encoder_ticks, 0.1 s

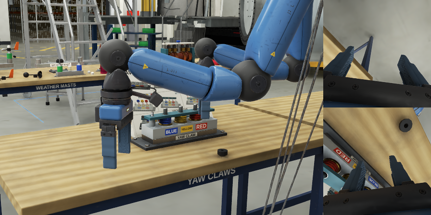R joints -16 -10 119 0 -108 0, 354 -141 125, 0 0 -100, -26 96 0, 51. L joints 25 17 91 0 -108 -25, 490 409 149, 0 0 -100, 0 100 0, 94. Torso joints 834. Base. Camera 211 1253 463, 20 -95 -22, -98 -21 1
1872,1931,3396,2045,814,2049,51,2334,2238,3083,2048,822,1761,94,834,0,0,2048

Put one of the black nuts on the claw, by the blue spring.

1792,1885,3389,2047,873,2232,51,2335,2237,3085,2048,822,1761,94,834,0,0,2048
